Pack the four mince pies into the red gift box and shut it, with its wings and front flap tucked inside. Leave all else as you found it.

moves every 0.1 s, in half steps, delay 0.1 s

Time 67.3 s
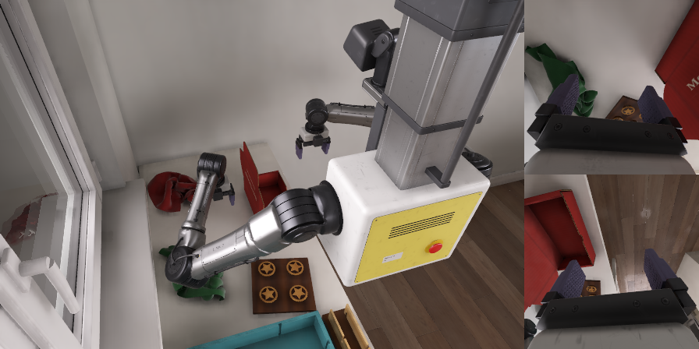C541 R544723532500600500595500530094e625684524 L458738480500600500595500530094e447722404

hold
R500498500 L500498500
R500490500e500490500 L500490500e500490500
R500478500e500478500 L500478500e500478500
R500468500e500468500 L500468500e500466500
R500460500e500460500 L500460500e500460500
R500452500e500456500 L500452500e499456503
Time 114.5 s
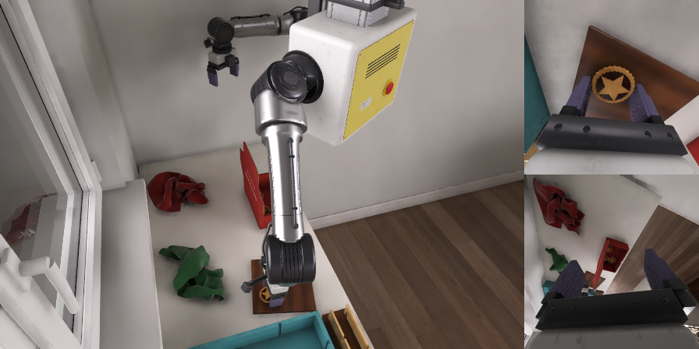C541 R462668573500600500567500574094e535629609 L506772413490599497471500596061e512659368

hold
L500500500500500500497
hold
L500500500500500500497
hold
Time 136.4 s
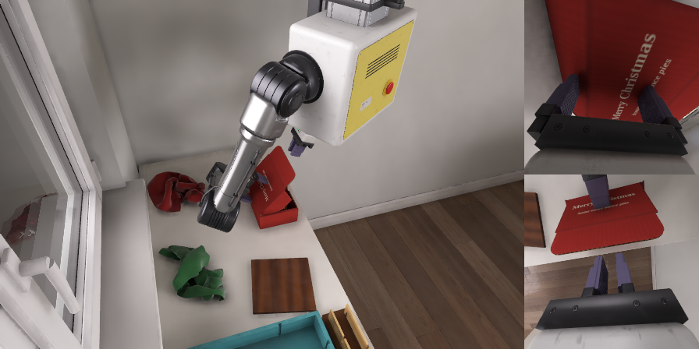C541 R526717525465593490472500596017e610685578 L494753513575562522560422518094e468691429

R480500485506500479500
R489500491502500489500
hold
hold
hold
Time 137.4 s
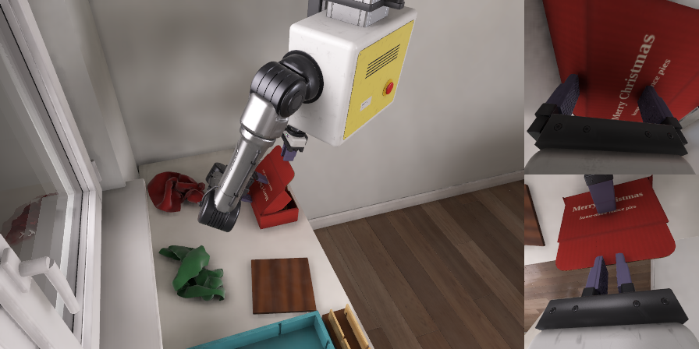C541 R520720521477597493472500596017e595691572 L494753514577560523558420517094e468691430

R512526504494500523500 L504504499497500507500
R521536506491500530500 L508504502496500508500
R519544507489500534500 L508504502497500509500
R516552506488500537500 L508504502498500508500
R512558504490502536500 L511504502498502508500
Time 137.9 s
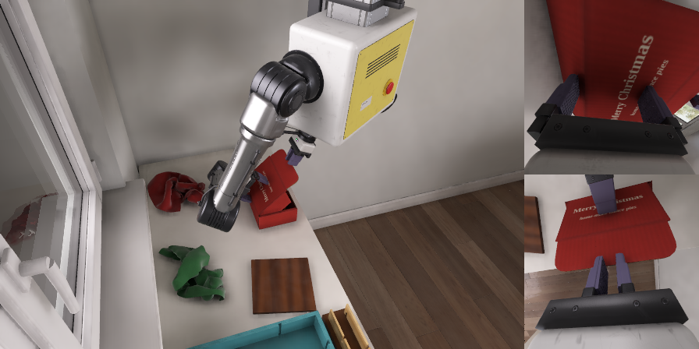C541 R525727523455588486472500596017e611686575 L494754514572566522564425519094e468690429

R506564501491502533500 L514504503497502509500
R497564499491500530500 L517504503498500508500
R486560497496498519500 L517506503498500508500
R482556495498500508500 L517506503498500508500
R479548494 L513508501497500507500
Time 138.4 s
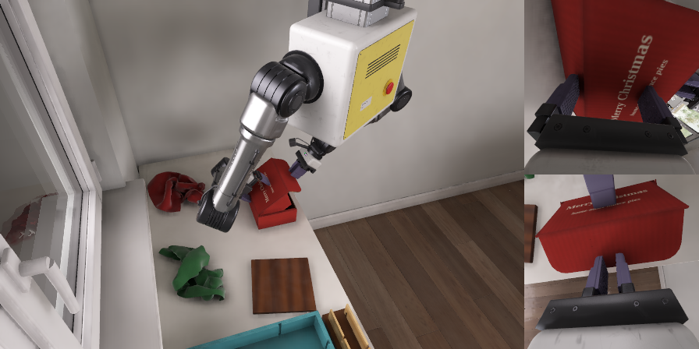C541 R527743523436575481472500596017e623683572 L494754514565574519571432521094e467690429

R482538495 L513508501497500507500
R483528497 L510506501499500506500
R482522495 L510506501499500503500
R485516496 L510506501498500501500
R488512496 L510506501498502501500
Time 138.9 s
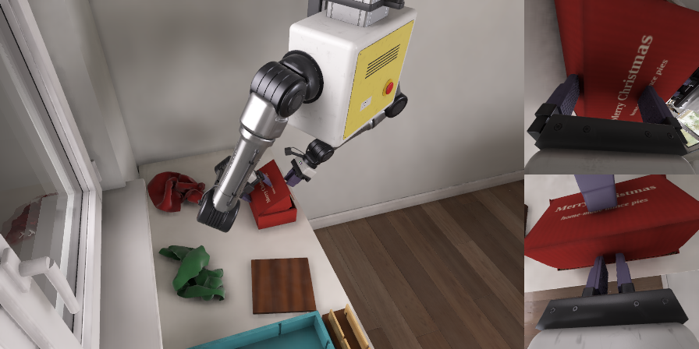C541 R523752522436574481472500596017e619687568 L495755514560578518575437522094e468691429

R489506498
R493504500 L510504501500500500500
hold
hold
hold
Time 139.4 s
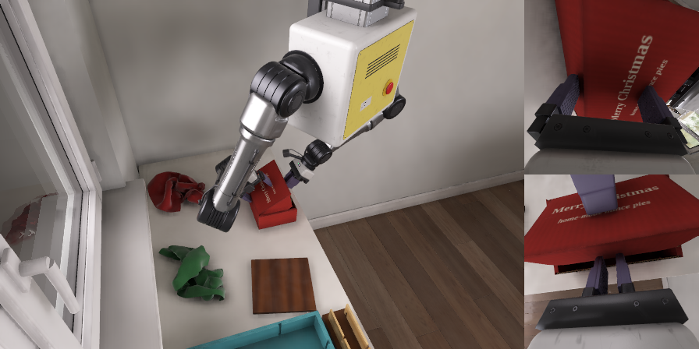C541 R521753522436574481472500596017e617688567 L495755514559579518575438522094e468691430

R500506500 L509508499498500504500
R503512501 L510510501497500509500
R503516501e494502502 L510514501496500512500
R501518502e491502501 L510514501496500512500
R501520502 L510516501496500512500
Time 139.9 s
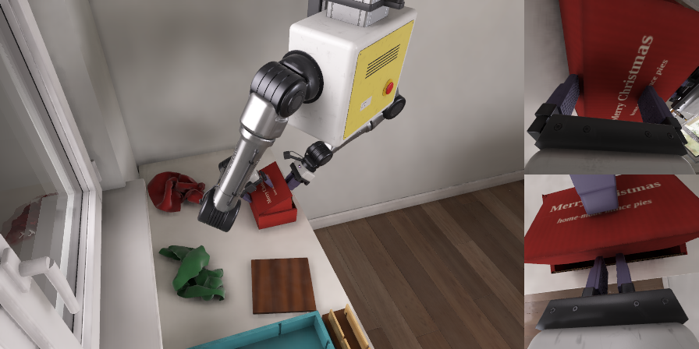C541 R522756522436574481472500596017e617688567 L496757514553583516580445524094e468691430

R502518499 L510516501496500512500
R507512500 L510518501498500511500
R514502503 L510518501497500509500
R524492508 L510520501497500509500
R532480512 L510522501498500508500
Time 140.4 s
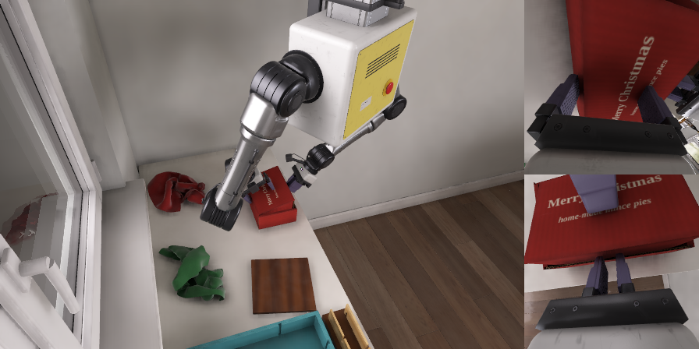C541 R525759523436574481472500596017e618688566 L496759515544589513585455525094e470692432

R545470513 L508522497499500506500
R547460512 L506522498498500504500
R540454509 L503520498
R530454509 L502516499
R519468507 L502512499
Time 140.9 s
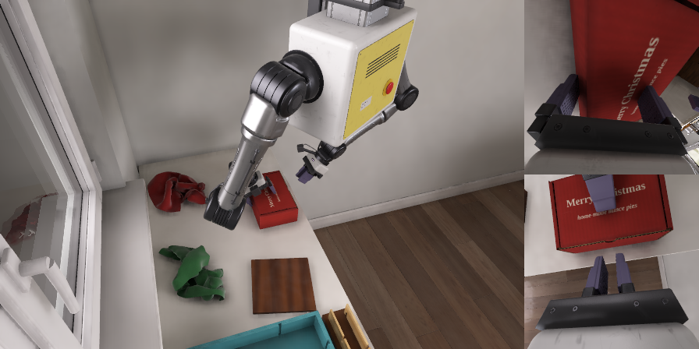C541 R535749526436574481472500596017e628680571 L498764515541591512587458526094e472693433

R509484503 L502508499
R503494501
hold
L501506497
hold
R502498499500500500540 L499504498
R507482500500500500540 L495486496
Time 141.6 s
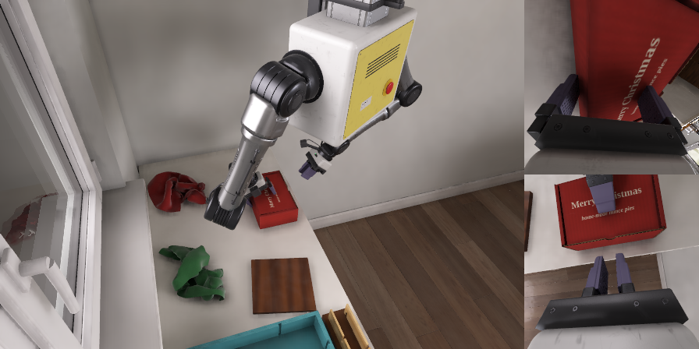C541 R537746527436574481472500596017e631677573 L498765515541591512587457525094e472693434

R512464504500500500540 L489462495e478488488
R515452504500500500540 L482438495
R515448504500500500540 L478424496
R517454503500500500540 L478420493
R512462504500500500540 L479422494
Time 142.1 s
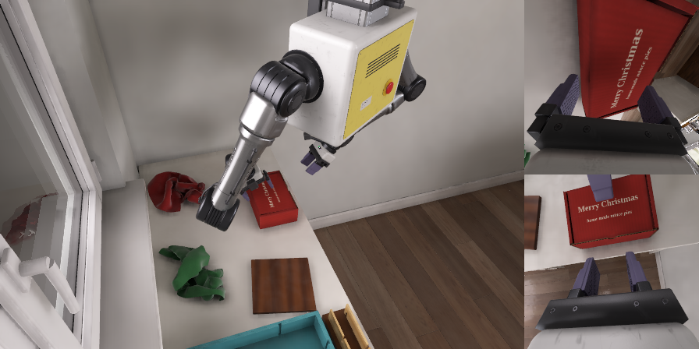C541 R540736527436574481472500596048e635673576 L494753514540591512587458526094e466690430

R506478501500500500537 L483438497
L487456499
R500500500 L494478499
L497492499
hold
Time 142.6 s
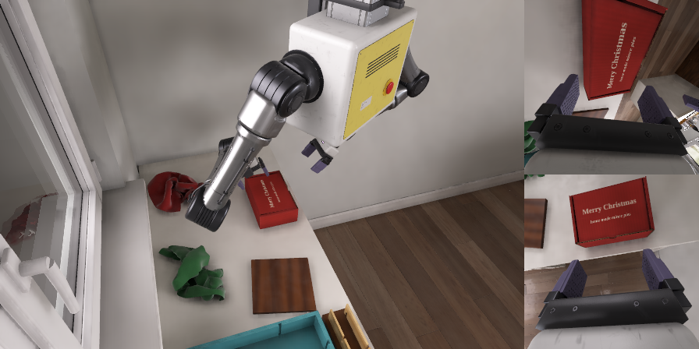C541 R542731528436574481472500596093e637670577 L490738513540591512587458526094e461686427

hold
hold
hold
hold
hold
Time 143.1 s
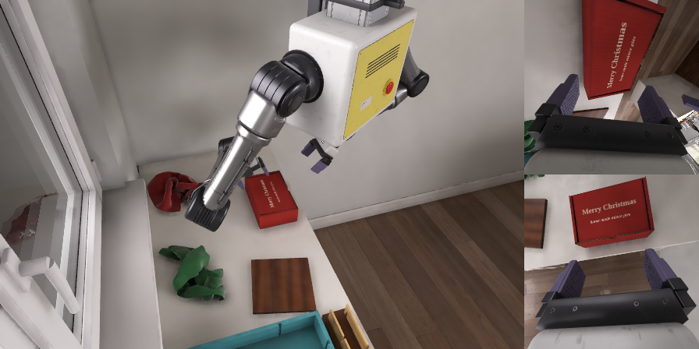C541 R542731528436574481472500596094e637670578 L490738513540591512587458526094e461686427

hold
hold
hold
hold
hold
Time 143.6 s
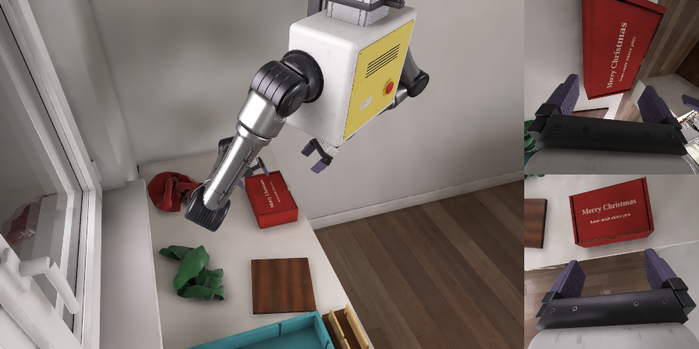C541 R542731528436574481472500596094e637670578 L490738513540591512587458526094e461686427

done
